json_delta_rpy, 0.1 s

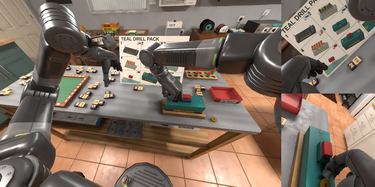R 463 -2 59, 0 0 -100, -26 -96 0, 32, tips 15 23 124, 24 70 125, 6 70 125, -10 40 66, -21 39 59. L 420 256 167, 0 0 -100, -100 0 0, 96, tips 15 12 123, 21 -106 124, 4 -106 125, -13 -107 122, -28 -104 102. Base. Head 18 40. Camera 136 29 413, 64 24 -73, 31 -95 -4

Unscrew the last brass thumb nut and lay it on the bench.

{"right": {"grip": 0.32, "thumb": {"thumb_x": -0.2, "thumb_y": 2.2, "thumb_z": 0.8}, "index": {"index_x": 0.1, "index_y": -1.5, "index_z": 0.0}, "middle": {"middle_x": 0.0, "middle_y": -1.5, "middle_z": 0.0}}}
